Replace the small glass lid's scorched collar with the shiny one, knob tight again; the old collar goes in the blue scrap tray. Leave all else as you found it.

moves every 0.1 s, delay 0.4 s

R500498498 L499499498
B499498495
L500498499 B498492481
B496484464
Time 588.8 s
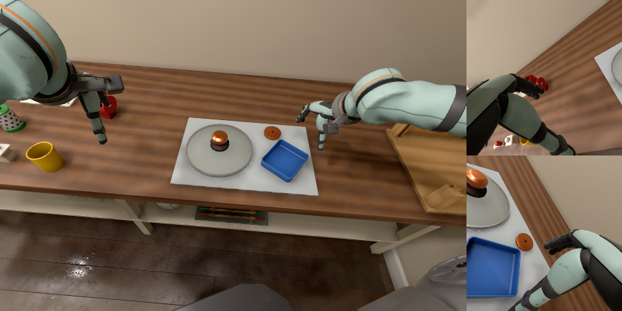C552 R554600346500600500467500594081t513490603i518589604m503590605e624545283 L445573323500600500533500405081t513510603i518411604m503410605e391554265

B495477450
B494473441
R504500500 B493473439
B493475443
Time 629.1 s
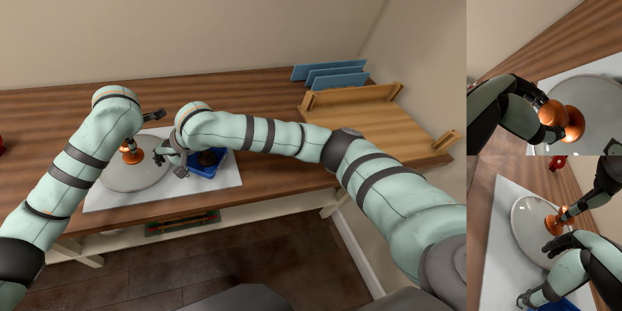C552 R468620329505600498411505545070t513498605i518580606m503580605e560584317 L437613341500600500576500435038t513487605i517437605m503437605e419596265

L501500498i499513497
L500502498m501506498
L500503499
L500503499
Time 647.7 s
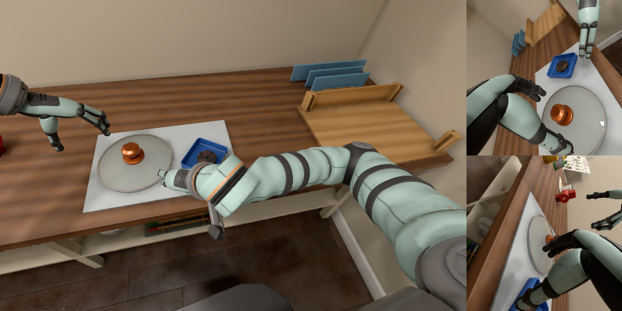C552 R479611312502589545403492521075t513496605i518583605m503583606e568589313 L428589325500600500416501446075t513505605i518417605m504417605e383569250

R501499499
hold
hold
hold
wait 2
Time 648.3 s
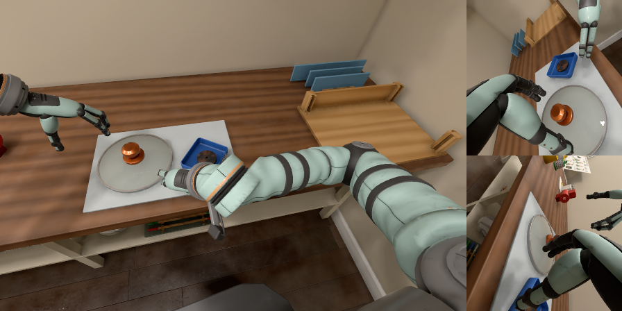C552 R479611312502589545403492521075t513496605i518583605m503583606e568589313 L428589325500600500416501446075t513505605i518417605m504417605e383569250

hold
hold
hold
hold
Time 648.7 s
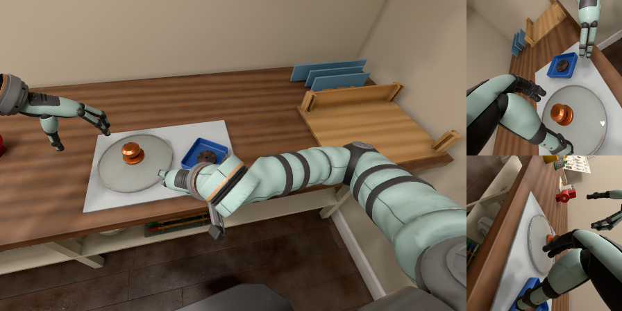C552 R479611312502589545403492521075t513496605i518583605m503583606e568589313 L428589325500600500416501446075t513505605i518417605m504417605e383569250

hold
hold
hold
hold
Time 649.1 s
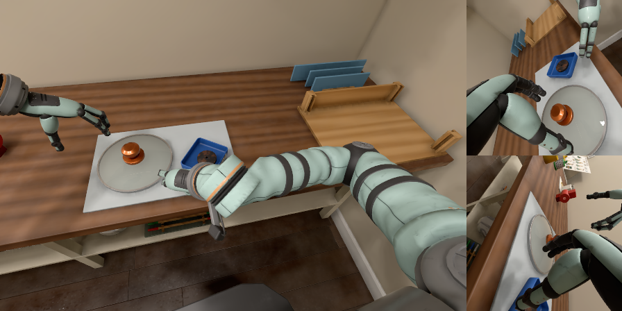C552 R479611312502589545403492521075t513496605i518583605m503583606e568589313 L428589325500600500416501446075t513505605i518417605m504417605e383569250

done
